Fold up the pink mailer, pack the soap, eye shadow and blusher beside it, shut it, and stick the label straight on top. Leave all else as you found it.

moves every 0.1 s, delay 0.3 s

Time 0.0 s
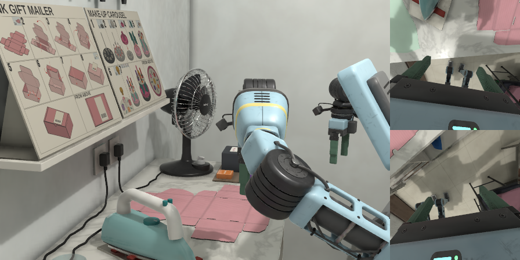C512 R615607644500600500551500586110e684588650 L538599539501600500551499586110e541574469

hold
R500497500 L500497500e499501502
R501491500e500493499 L501491499e497504505
R501484499e501487499 L501484499e497501506
R501478499e501481498 L501478500e501489504
R501474499e500476497 L501473500500500501500e505479502
R501474500500500500500e500476497 L501474500e506477501
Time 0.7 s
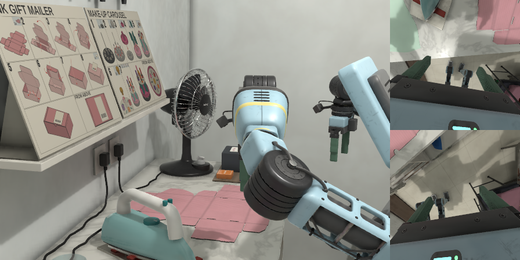C512 R615605644500600500551500586110e684586650 L538596539501600500551499586110e540574470

R500477500e501478497 L500477500e505478500
R499479500e501478497 L500479500500500500500e505478500
R499481501e500481498 L500481500e504481500
R500481501e500482498 L499482500e504481500
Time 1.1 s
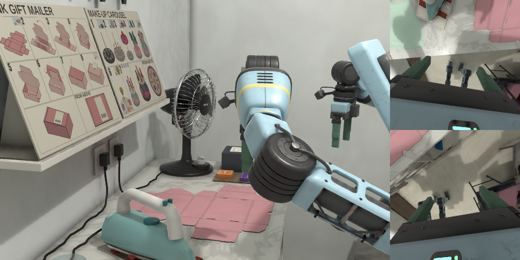C512 R615593644499600500551501586110e684576649 L539585539500600500551500586110e542567471

R500481500e501482498 L499482501e504482500
R500482500e500482498 L500482501e504482500
R499482500e500482498 L500482500e504482500
R499483500e500483498 L499483500e503483500
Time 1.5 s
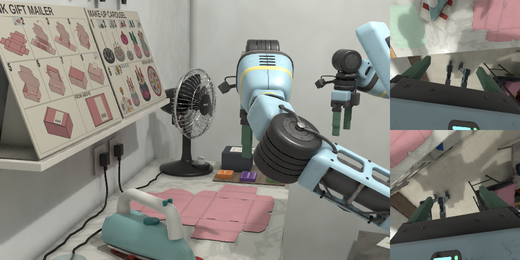C512 R615585644499600500551500586110e684568648 L539576539500600500551500586110e544558471

R499483500e500483499 L499483500e503482500
R500486501e501482499 L499486501500500499500e502482499
R500492501e502487499 L499492501e501487499
hold
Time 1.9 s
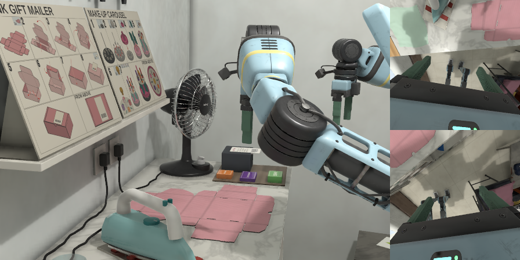C512 R615577644499600500551500586110e684560647 L538569539500600500551500586110e545550471

hold
hold
hold
hold
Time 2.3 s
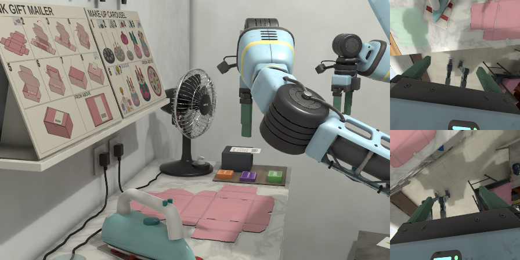C512 R615574644499600500551500586110e685554646 L538566539501600500551499586110e546545471

B500499501
B502496503
B504492506
B506487510
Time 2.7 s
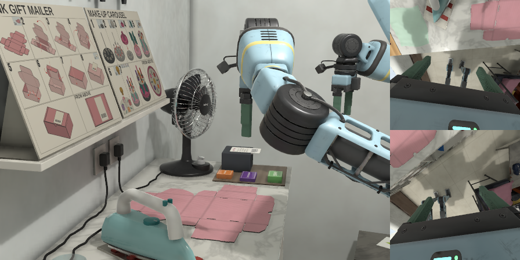C512 R615574644499600500551500586110e685554646 L538566539501600500551499586110e546545471

B508482514
B510478517
B512474520
B513471523
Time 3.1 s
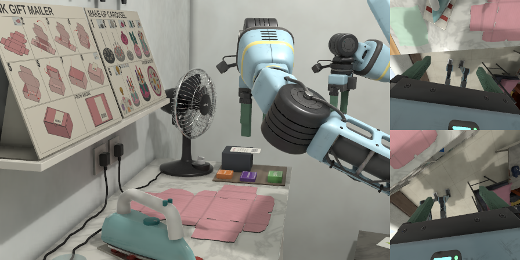C512 R612574647499600500549500587110e682554650 L538566540501600501549499587110e547545472

B515468525
B516466527
B517464528
B517463529
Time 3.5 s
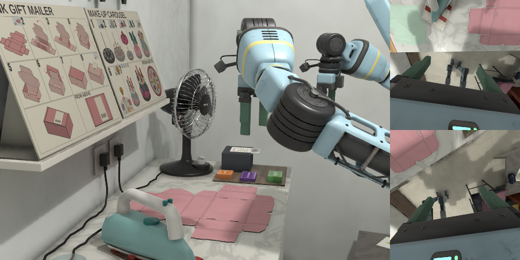C512 R604574656499600500543500590110e675554662 L537566545501600501544499590110e550545477

B517463529
B517464529
B517465528
B516466527
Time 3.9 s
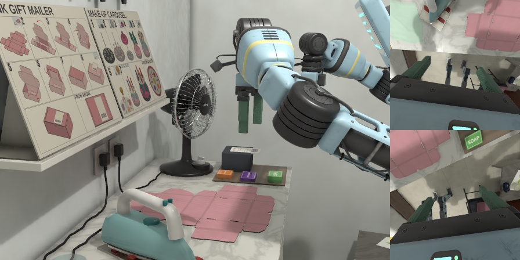C512 R593574667499600500536500593110e663554679 L535566550501600501536499593110e554545484

B514468525
R500500500 B513471523
B512474520
B510478517
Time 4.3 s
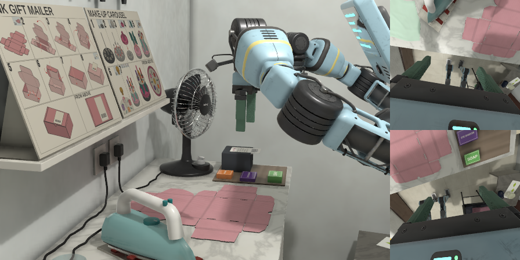C512 R580574676499600500528500596110e649554694 L533566555501600501528499596110e557545490

B508483514
B506487510
B504492506
B501496503
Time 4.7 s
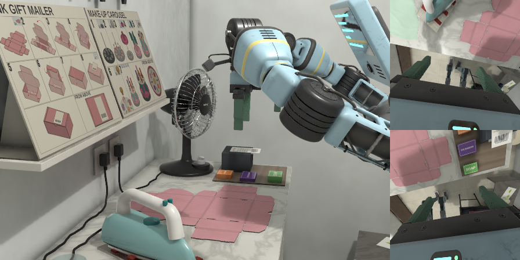C512 R572574682499600500522500598110e638554705 L531566559501600501522499598110e559545496

hold
hold
hold
hold
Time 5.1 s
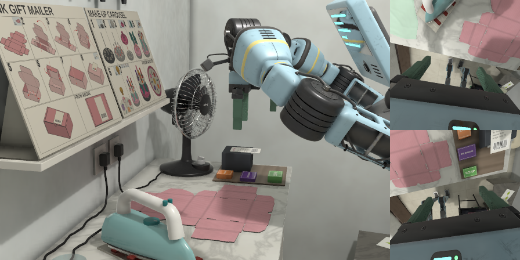C512 R569574684499600500520500598110e634554709 L530566560501600501521499598110e560545498

R488518497500500501465 L494521511500500502465e499502501
R477536494501501503500 L489542521501501503500e496509503
R471545494501501504500 L486552525501501503500
R471544494501501504500 L486551525501501504500
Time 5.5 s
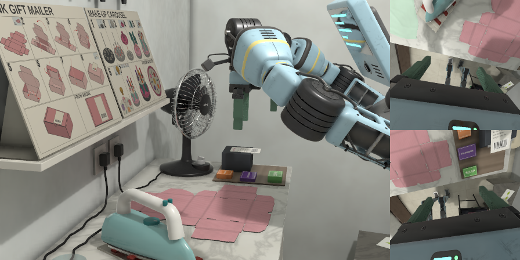C512 R569575684499600500520501598110e634554708 L530566560500600501520499598108e560545498

R472543493501501504500 L487550526501501504500
R472542493501501504500 L487550525501500504500
R472542493501500504500e485511495 L486551525501500504500e493522516
R472543493501500504500e485511494 L486550525501501504500e494520516
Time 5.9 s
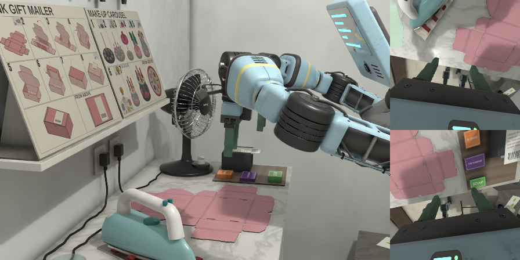C512 R557594681494600501522500598075e630560708 L525588571495600502522500598075e557552501

R472543493501501504500e483513494 L487550525501501504500e495527518
R472543494501501504500 L487550526501501505500
R472542493501501504500 L486550525501501505500
R474542494500501504500 L487549523501500504500
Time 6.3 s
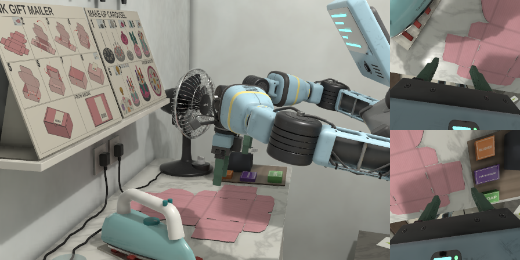C512 R545612677489599503522500597075e623565706 L519610582489599503523500597075e554561508

R484543496e489516494 L492547514501500502500
R494541499e494514497 L497542505
R499525500 L499524500
L500508500
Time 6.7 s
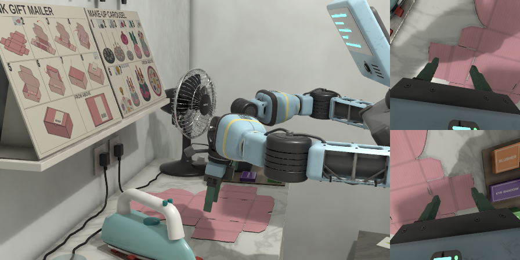C512 R533631675484599504524500597075e615573702 L513632592484599503523500597075e553574518

hold
hold
R500505500 L500505500
R500510500 L500510500
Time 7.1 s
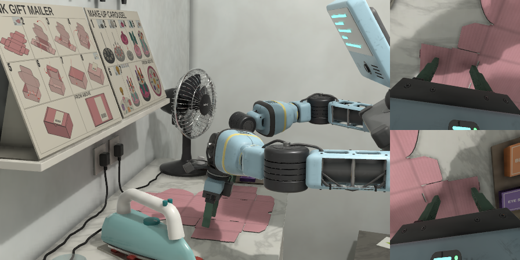C512 R533640675483599504524500597075e613577702 L513641592483599504524500597075e553580520

R500513500 L500513500
R502511498 L502512498
R509507487501499500500 L510507486e499499481
R516506475 L519507474500499500500e498497467
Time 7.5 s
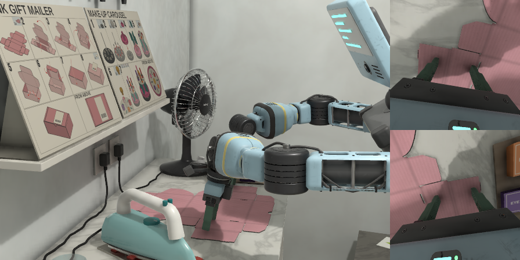C512 R533642675483599504524501597075e613578702 L513644592483599504524500597075e553582520

R520506468500499499500 L523508466
R521506467500498499500 L524508465500498499500
R522506468 L524508465
R522506468 L524508465500498498500
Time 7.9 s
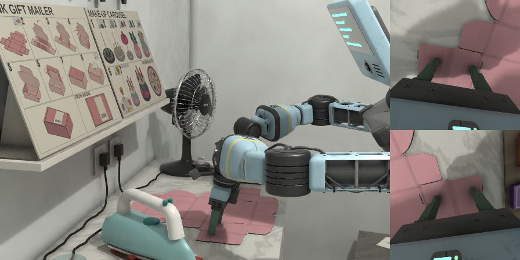C512 R537643668482598504523500597074e614578702 L518644586482598504523500597074e552581513

R522506467500499498500 L524508465
R521506467500498498500e494499496 L524508465500498498500e507499465
R522506467 L524508465
R521506468500498499500 L525508464500498498500
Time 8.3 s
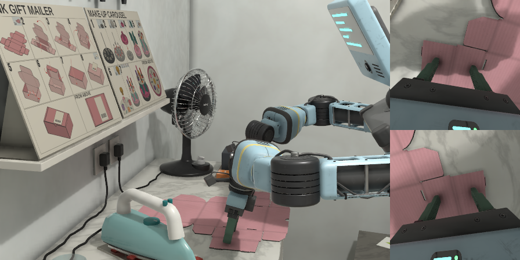C512 R545643655482598504522501598074e614578702 L528644572482598504522500598074e553581497

R522506467 L525508464500498498500
R520506469500498499500 L524508467500498498500
R514506480 L516508478
R506506492
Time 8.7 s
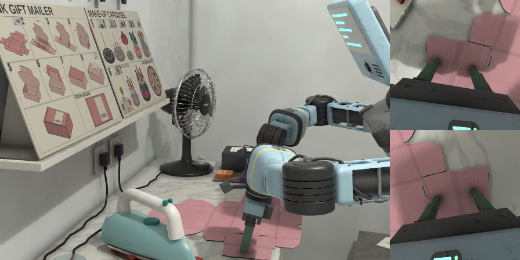C512 R554643642482598503520500598074e612578700 L538644559481598504520500598074e557580483

hold
hold
R502493498500500499515 L502497497500499499492
R497482498499501499500e499489499 L506488500
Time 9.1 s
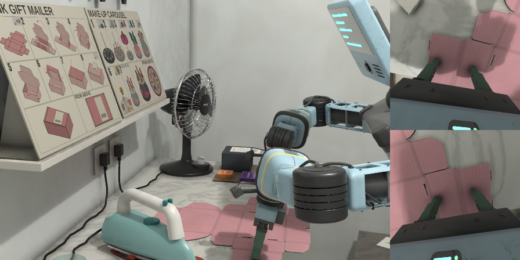C512 R558644636482598503519500598075e609578698 L542644552482598504519500598074e560580474

R471480499491505503500e500493500 L522487517500500500500e493491515
R444486500482510506500e498504499 L543495534e486495534
R430490502477513507500e495512496 L552501542e484501547
R427490502476514508500e490514492 L553503542e486504553
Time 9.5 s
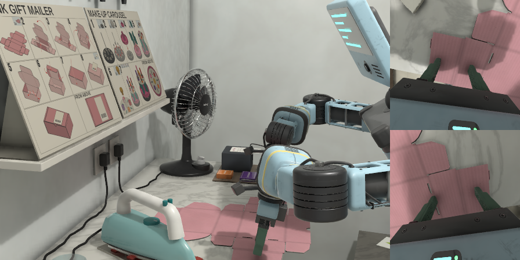C512 R556639635482598501520502598090e609576698 L544641552482598503518500598066e560579474

R427489501476514508500e487515488 L553503541501501499500e489505558
R427489501476514509500e483517483 L550504538e493506557
R427488502477514509500e478517477 L531507524
R428488502477513509500 L511511508
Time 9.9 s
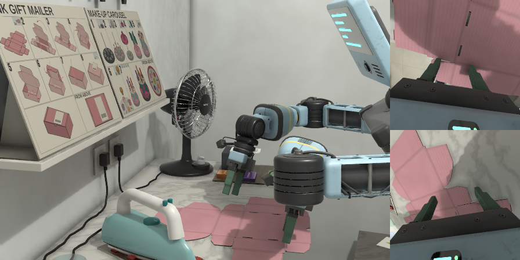C512 R527634635470592474536536586090e607580696 L566641570482598503519500598066e554578493

R436489501480512508500 L500513500
R445491501483511507500 L499512499
R454494500486509506500 L500510500
R472509494491505503500
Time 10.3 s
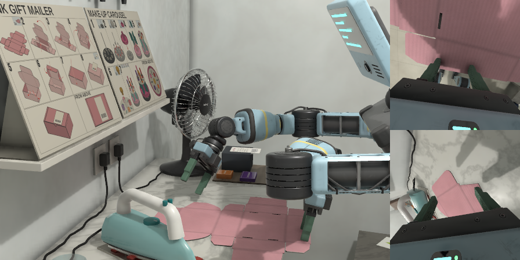C512 R496629636453575453545566560090e597587686 L577645579483598504520500598066e552581509

R488519486
R495515482500501501500
R495504481
R496501480
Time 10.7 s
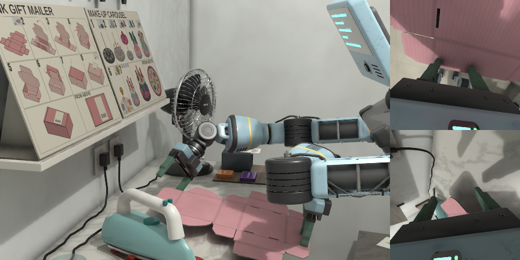C512 R481630634445564446546577544090e589592672 L577648578483598504520500598066e552584509

R497500482 L499498500
R499500487502497501500 L499487500
R501500494503494502500 L495479501
R502500496504493503500 L477484505
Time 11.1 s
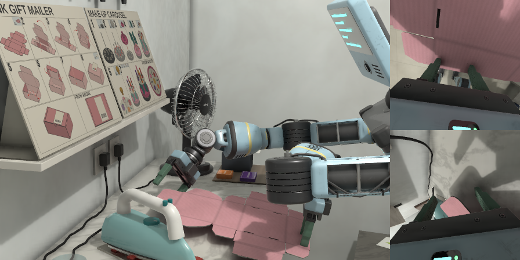C512 R479632626444563447546577543090e587594667 L577648578483598504520500598066e552584509

R502500496504493503500 L457493509e500492492
R502500496504492503500e498496498 L448497511e501494495
R502500496504493503500 L452499510e500498497
R502498497504493503500 L471505506
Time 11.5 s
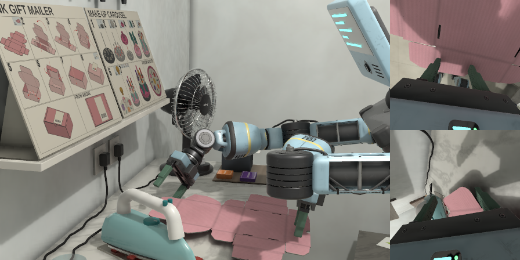C512 R480632623446564445539577551090e586594665 L571641580483598504520500598066e552580507

R505498495505491503500 L491511502
R510489493508484507500 L500513500
R517481492511477511500 L501512500
R521478493512474512500 L501509500
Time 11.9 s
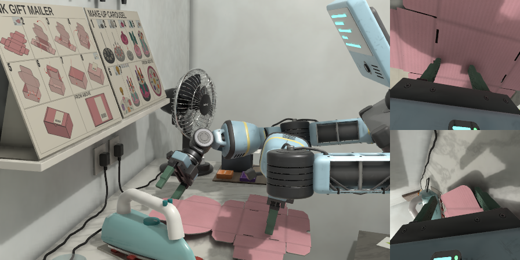C512 R480632621449565443530575559090e585593664 L554643583483599504520500598066e552579505

R523479493512474512500
R524479494511474513500 L501509500
R526479495510473513500e506490515
R529479496509472512500
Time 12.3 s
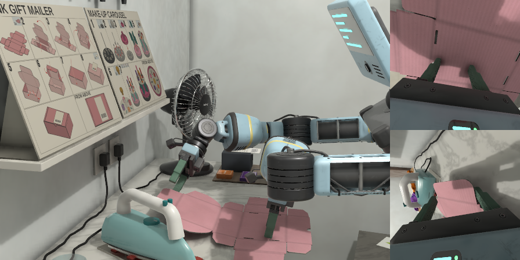C512 R488624618458567439496566575090e586591667 L554644583482598504520500598066e552581506

R532479496507472511500
R536479497506471511500
R535480497504473509500
R522488498502483505500
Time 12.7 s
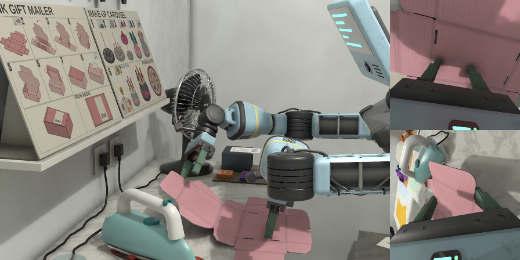C512 R500615617470570435454549574091e589587674 L554644583483598503519500598066e552581506

hold
hold
R501500497499498499460
R509495493499491501460
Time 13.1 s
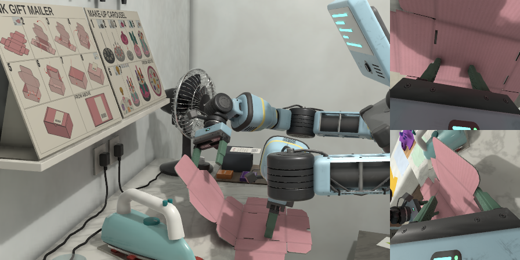C512 R511608617482571432428537558090e592586680 L554644583482598503519500598066e552581506

R518491489500484503460
R523492490500479505460e500497500
R524494493499478507460e501499502
R524495496498478508460e502503503
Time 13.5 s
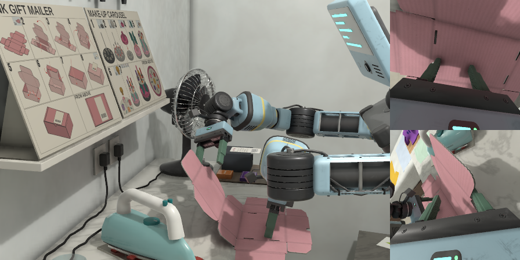C512 R514606616487571431422536552065e592585679 L554644583482598503519500598066e552581506

R523497498498479508471e502504503
R514499500498487505500
R504501501499495500500
R500503500499500491500
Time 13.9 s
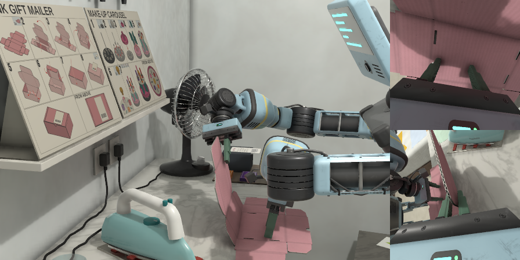C512 R524603613502569428406527523007e593585680 L554644583482598503519500598066e552581506

R501504500498500486500
R509505498499500488500
R519506497500500494500
R524508496500500499500
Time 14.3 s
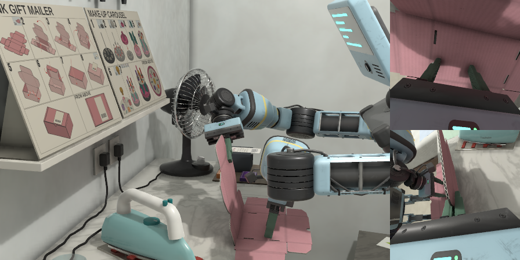C512 R527602613509567427406530515003e592586680 L554644583482598504520500598066e552581506

R525512496501500501500
R523514496501500502500e517510519
R522516496501500503500e517509518 L501509500500500499500
R520517496501500505500e516508516
